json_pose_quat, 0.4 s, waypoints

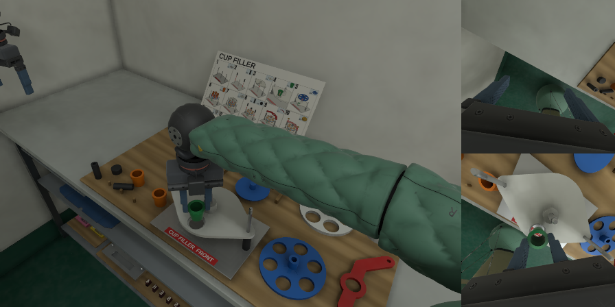R 568 -249 142, 0 0 -100, 49 -87 0, 38. L 714 404 238, 0 0 -100, 0 -100 0, 110. Base. Camera 167 -450 647, 75 24 -62, 33 -94 4
{"right": {"position": [0.568, -0.249, 0.142], "rotation": [0.001, -0.968, -0.252, -0.001], "gripper": 0.038}, "left": {"position": [0.714, 0.404, 0.238], "rotation": [0.000, 1.000, 0.000, -0.001], "gripper": 0.110}, "base": [0.000, 0.000, 0.000]}

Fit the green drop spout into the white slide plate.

{"right": {"position": [0.567, -0.249, 0.134], "rotation": [0.001, -0.967, -0.253, -0.002], "gripper": 0.034}}
